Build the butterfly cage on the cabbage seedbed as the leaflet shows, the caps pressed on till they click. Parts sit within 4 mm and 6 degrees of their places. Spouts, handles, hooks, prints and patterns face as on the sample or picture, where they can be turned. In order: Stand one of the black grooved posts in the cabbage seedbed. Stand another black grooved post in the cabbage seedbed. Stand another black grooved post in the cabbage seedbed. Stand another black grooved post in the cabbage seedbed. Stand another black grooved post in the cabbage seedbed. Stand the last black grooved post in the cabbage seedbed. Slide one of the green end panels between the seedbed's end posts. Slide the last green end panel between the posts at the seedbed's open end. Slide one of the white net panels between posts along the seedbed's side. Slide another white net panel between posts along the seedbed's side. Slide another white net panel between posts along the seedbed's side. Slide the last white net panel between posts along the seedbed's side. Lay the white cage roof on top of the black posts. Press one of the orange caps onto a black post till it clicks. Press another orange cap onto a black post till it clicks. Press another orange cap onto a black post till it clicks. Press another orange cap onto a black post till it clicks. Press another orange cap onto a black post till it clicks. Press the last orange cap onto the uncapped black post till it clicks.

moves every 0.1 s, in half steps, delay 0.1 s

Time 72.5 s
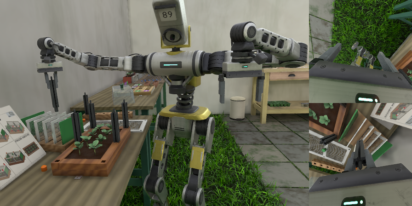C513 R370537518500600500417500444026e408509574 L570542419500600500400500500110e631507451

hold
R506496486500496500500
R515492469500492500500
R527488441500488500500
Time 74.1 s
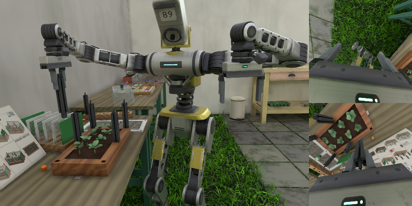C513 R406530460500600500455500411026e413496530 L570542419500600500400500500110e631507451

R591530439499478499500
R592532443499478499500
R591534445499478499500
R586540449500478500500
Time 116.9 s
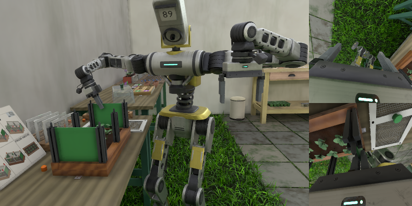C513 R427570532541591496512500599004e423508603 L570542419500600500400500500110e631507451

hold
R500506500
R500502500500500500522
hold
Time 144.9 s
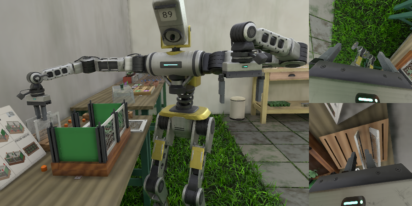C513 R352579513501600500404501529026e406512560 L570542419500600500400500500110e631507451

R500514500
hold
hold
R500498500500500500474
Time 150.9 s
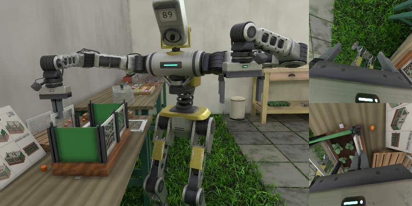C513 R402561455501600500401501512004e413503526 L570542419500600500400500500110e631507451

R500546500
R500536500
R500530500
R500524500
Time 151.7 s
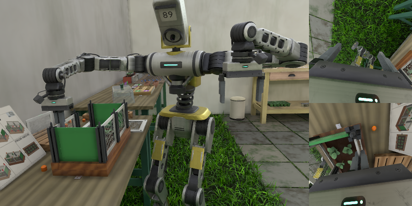C513 R402571455500600500401500512004e412508526 L570542419500600500400500500110e631507451

R499504501500498500522
R499502501
R500500500
hold
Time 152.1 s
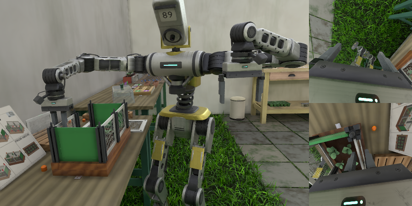C513 R402571455500600500401500511026e412508526 L570542419500600500400500499110e631507451

hold
hold
R500486500
R500470500e501482501
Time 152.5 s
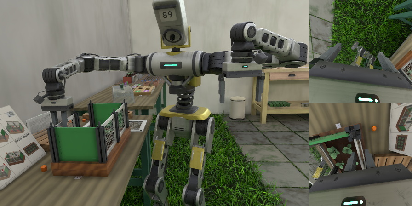C513 R402571455500600500401500511026e412508526 L570542419500600500400500499110e631507451

R500454500e503472500
R496444504
R480436519499502501500
R459436538496504501500
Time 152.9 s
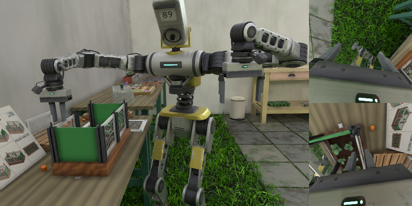C513 R402562455500600500401500511026e413503527 L570542419500600500400500500110e631507451

R440456559496506501500
R430480572494506503500
R423498576493506501500
R421506577493506501500
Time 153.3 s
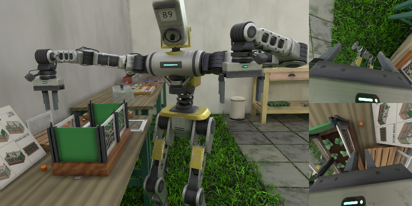C513 R388552468498600495401499515026e409500538 L570542419500600500400500500110e631507451

R421510577493506501500
R424512577493506501500
R423512578494506503500
R423512578494508503500
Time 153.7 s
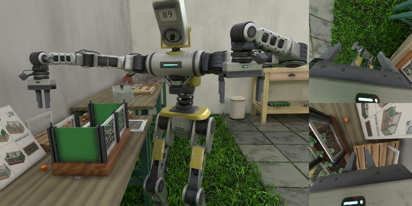C513 R371554485498599490402500519026e406504553 L570542419500600500400500500110e631507451

R423510576493508501500
R423510576493506501500
R424512574493506504500
R427514571494506503500e504506519
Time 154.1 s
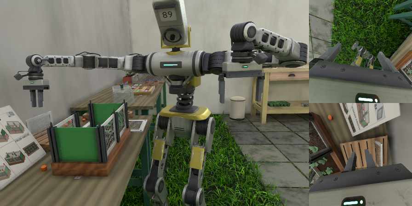C513 R355557501496599485403500524026e406507561 L570542419500600500400500500110e631507451

R433520566493506501500e501506507
R440526559e500508494
R459528541497504503500e497510494
R480524519499502501500
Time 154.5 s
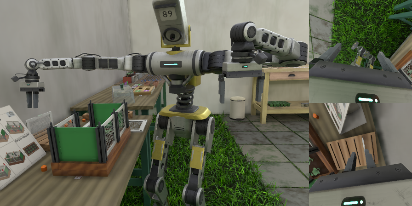C513 R341561515495598481404500528026e406509563 L570542419500600500400500500110e632506451

R493514507
R499506501
R500502500
hold
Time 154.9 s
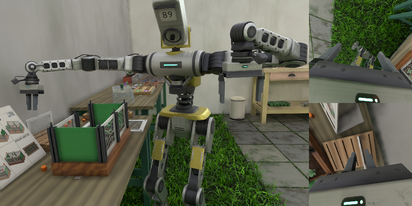C513 R340564516494598480404500528026e406510562 L570542419500600500400500499110e631507451

hold
R499510499
R499522499
R500538497497502500500
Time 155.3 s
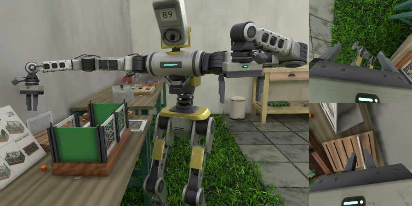C513 R339566516494598481404500528026e406510562 L570542419500600500400500500110e631507451

R501550499
R500556500
R500552500
R500540500
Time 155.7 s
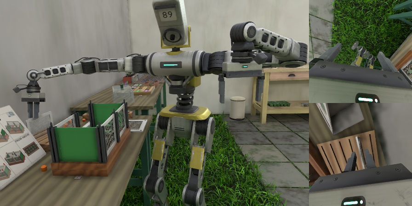C513 R340575516494598479404500529026e406514562 L570542419500600500400500500110e631507451

R500528500
R500514500
hold
hold
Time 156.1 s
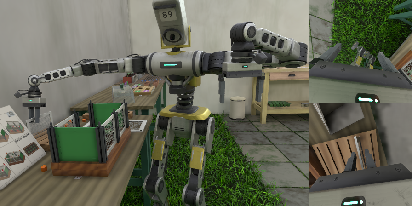C513 R340581516494598479404500529026e406516561 L570542419500600500400500500110e631507451

R499500501500500500474
hold
hold
hold
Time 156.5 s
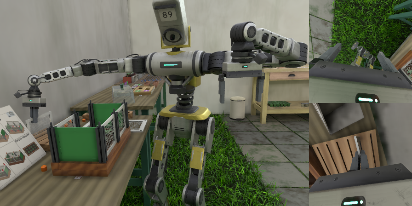C513 R339581516494598479404500529004e406516561 L570542419500600500400500500110e631507451

hold
hold
R500486500
R500472500
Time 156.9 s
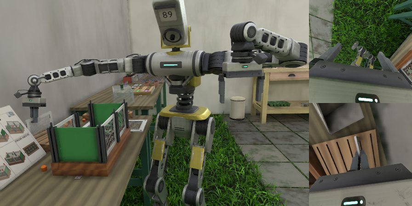C513 R339581516494598479404500529004e406516561 L570542419500600500400500500110e631507451

R500456500
R501446499
R504440499
R509434497
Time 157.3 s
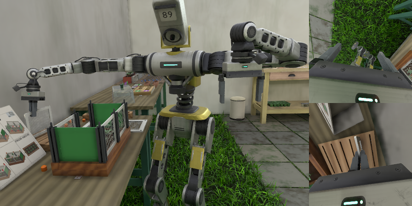C513 R340571516494598479404500529004e406513562 L570542419500600500400500499110e631507451

R530426494501498499500
R553422489501496499500
R571428485500494500500
R583438480499492499500
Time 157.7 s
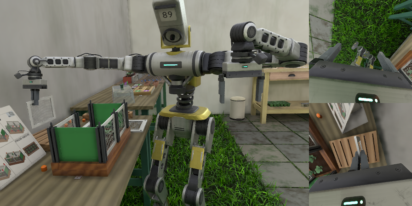C513 R347555514494598480404500527004e407509568 L570542419500600500400500500110e631507451

R590446479499492499500
R594452477500494500500
R595454479501494499500
R595456479500492497500
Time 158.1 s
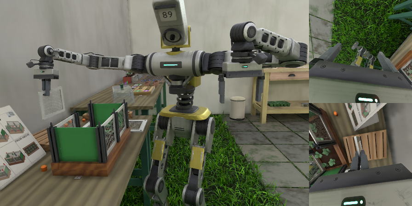C513 R366544510494598479403499523004e409509578 L570542419500600500400500500110e631507451

R595456476500492497500
R595456476500492497500
R595456476499492499500e503484500
R594460477499492499500
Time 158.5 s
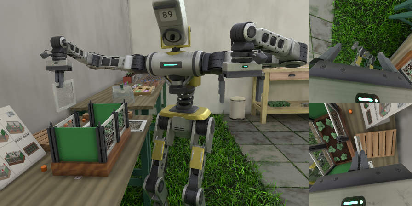C513 R386534505496598479402500517004e410508580 L570542419500600500400500500110e631507451

R590468479500494497500
R581480481501494499500
R556494486
R531506492499496499500
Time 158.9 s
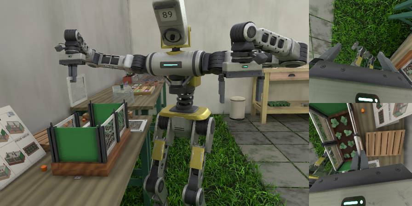C513 R404528501496598479401499513004e410505579 L570542419500600500400500500110e631507451

R513510496
R504506499
hold
R501502499
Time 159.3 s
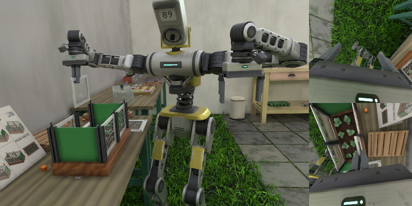C513 R407530501498598478401500512004e410505579 L570542419500600500400500500110e631507451

hold
hold
hold
R499508501501500501500
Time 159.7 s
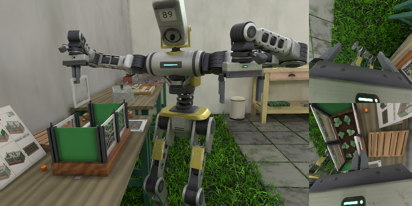C513 R407530500498598478401500512004e410505579 L570542419500600500400500500110e631507451

R500516503
R500522503
R499522501
R500520500
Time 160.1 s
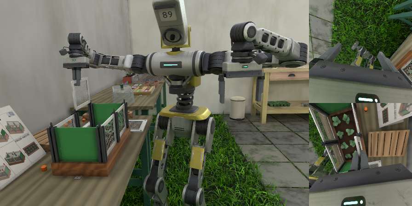C513 R407534501497598479401500512004e410506580 L570542419500600500400500500110e631507451

R500518500
R500516500
R500516500
R500510500
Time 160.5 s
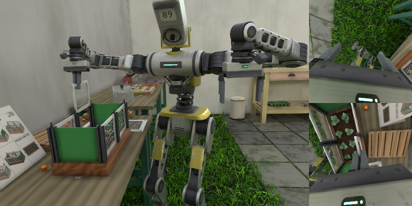C513 R407537501497598479401500512004e410508581 L570542419500600500400500500110e631507451

hold
hold
R500512500
R500528500
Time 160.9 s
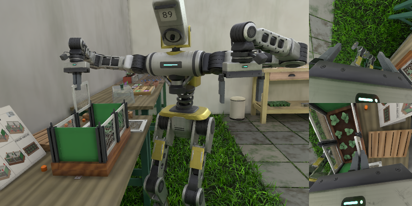C513 R407538501497598478401500512004e410508581 L570542419500600500400500500110e631507451

R500542500
R500550500
R500556500
R500556500
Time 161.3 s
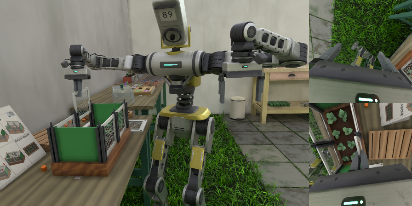C513 R407548501497598479401500512004e411510583 L570542419500600500400500500110e631507451

R500556500
R500556500
R500556500
R500552500
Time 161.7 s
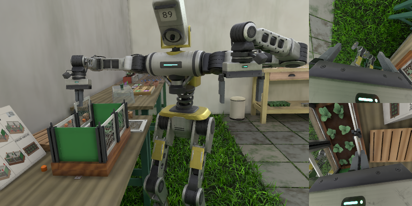C513 R407560501497598479401500512004e411512584 L570542419500600500400500500110e631507451

R500546500
R500538500
R500530500
R500524500
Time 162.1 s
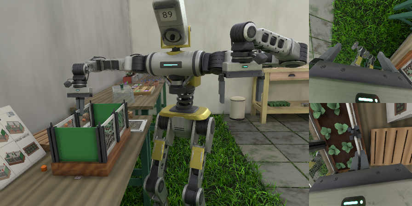C513 R407570501497598479401500512004e411513585 L570542419500600500400500500110e631507451

R500512500
hold
hold
R499506501
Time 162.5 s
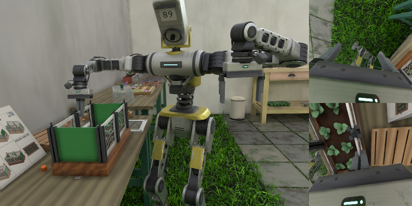C513 R407570501497598478401499512004e411514585 L570542419500600500400500500110e631507451

R499502501500500500522
hold
R499500501
hold
